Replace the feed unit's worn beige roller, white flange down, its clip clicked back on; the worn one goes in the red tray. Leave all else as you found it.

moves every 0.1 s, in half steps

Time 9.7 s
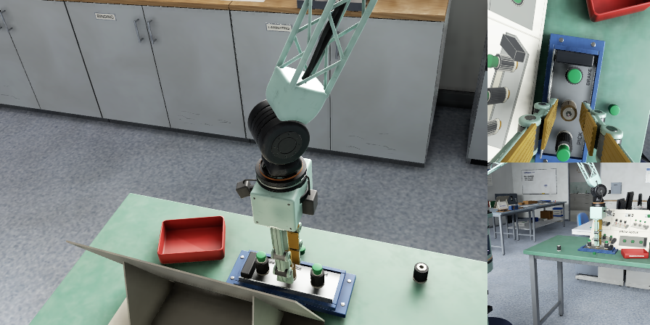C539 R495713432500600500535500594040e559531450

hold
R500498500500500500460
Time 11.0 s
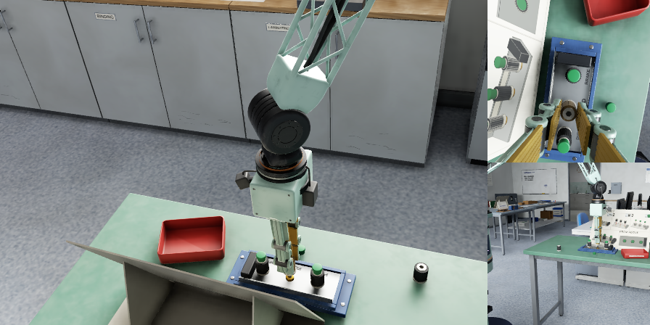C539 R495706432499600500535500594027e562526451

R484440509
R466458520
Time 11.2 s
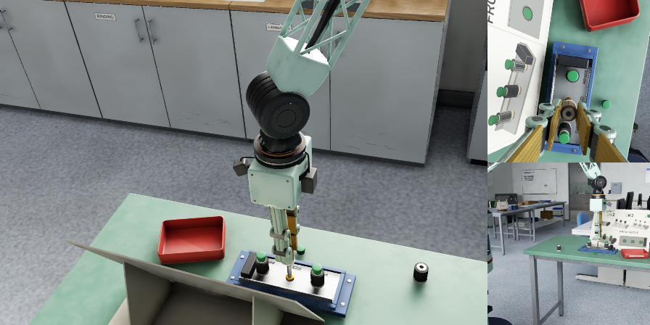C539 R494699433499600500535500594027e565521453

R440484533
R420496545
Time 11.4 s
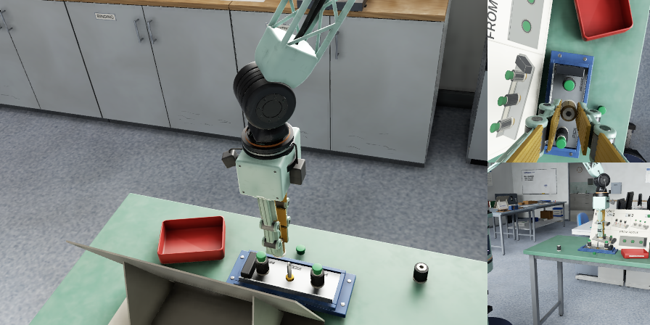C539 R489697436500600500535500594027e563522455

R407504553
R406506555
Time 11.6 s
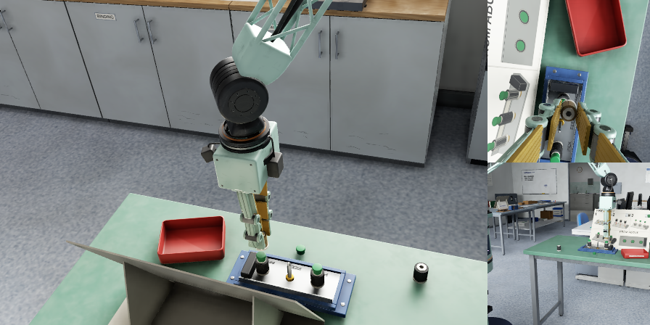C539 R479697442502600500535499594027e559528459

R406502555
R407504553
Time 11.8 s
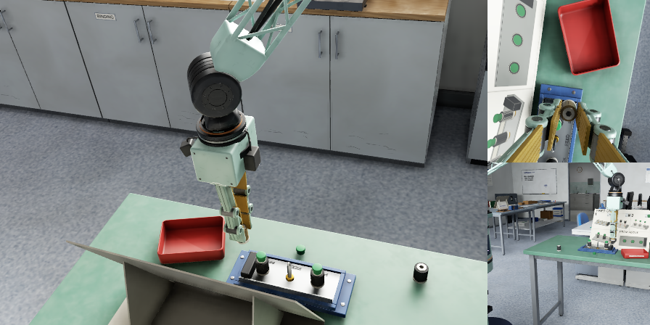C539 R469697447502600500535500594027e554533463

R408506554
R407506553
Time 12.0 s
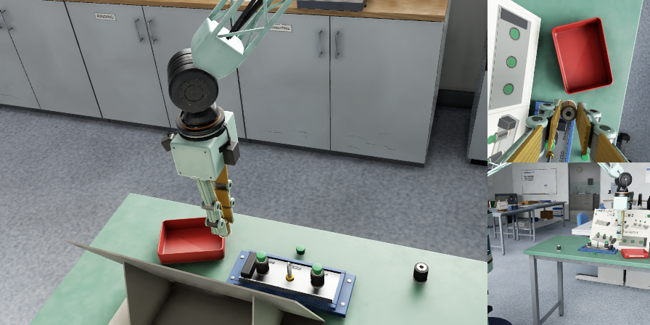C539 R460697453502600500535500594027e550540467

R409508553
R416516549
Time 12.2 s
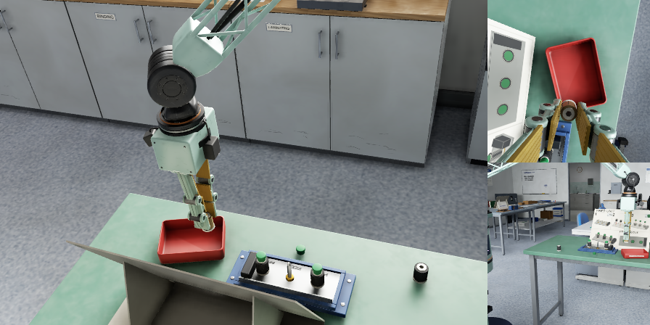C539 R450698459502600500535500594027e546547471

R437536536
R461552522
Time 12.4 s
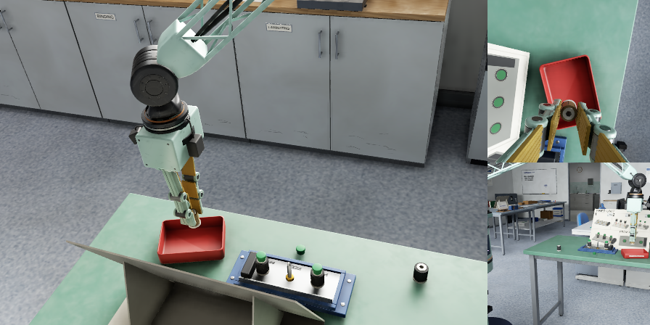C539 R443700463502600499535500594027e542555474

R482548508
R494532503
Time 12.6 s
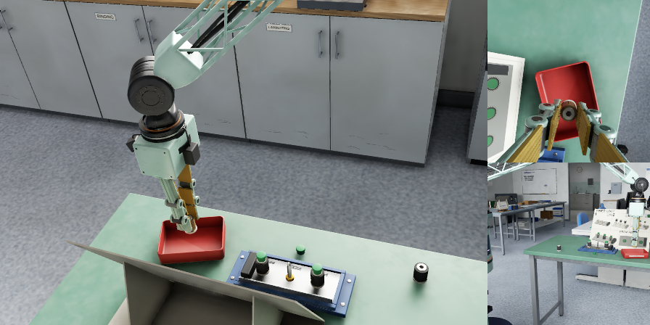C539 R441706464501600500535500594027e540560474

hold
R503506499
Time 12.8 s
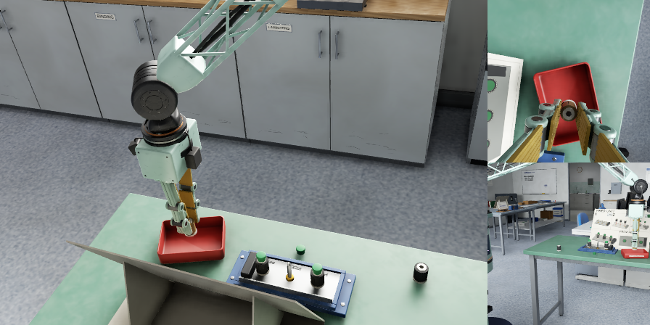C539 R441708464500600500535500594027e540560474

hold
hold
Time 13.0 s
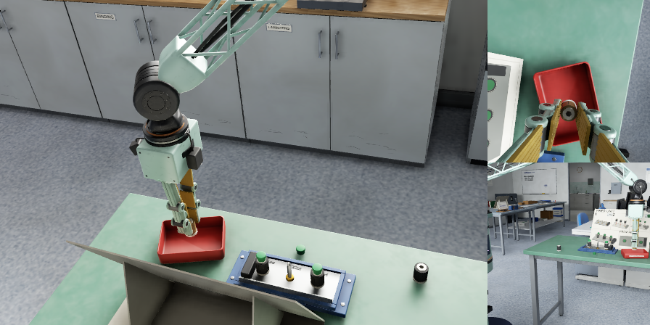C539 R441708464499600500535500594027e540559474

R500514500
R500528500
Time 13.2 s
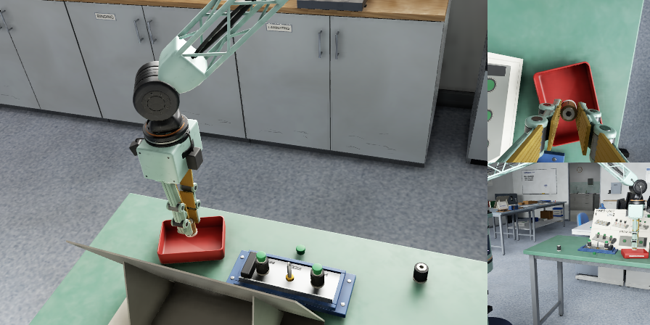C539 R441708464500600500535500594027e540560474

R498542499
R498540499
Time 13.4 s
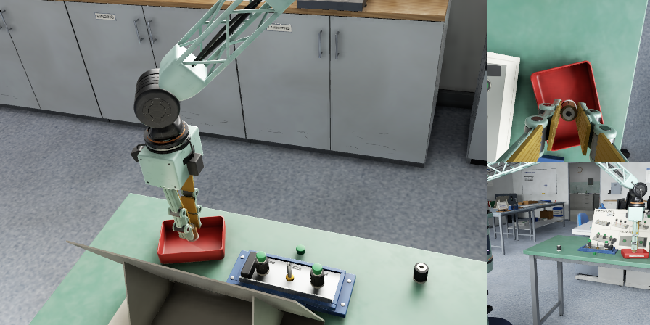C539 R441713464500600500535500594027e539563474

R500532500
R502524501499500502515
